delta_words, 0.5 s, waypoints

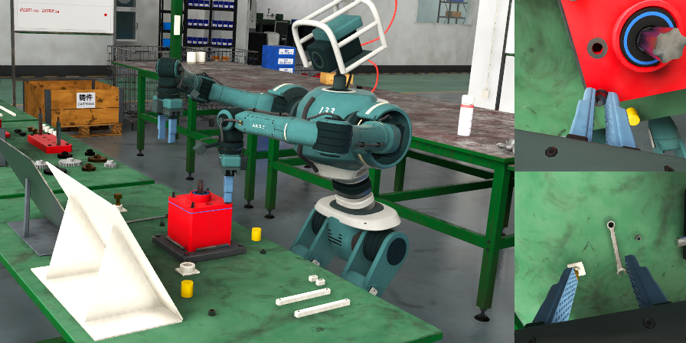R -253 407 2121, 0 100 -1, 56 0 -83, 56. L -51 500 1817, -1 100 1, -14 -1 99, 13. Base. Camera 654, 1 23 97, 100 -6 0

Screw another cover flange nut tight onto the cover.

R right 0 L down 1 cw 1 open 15 B500500500
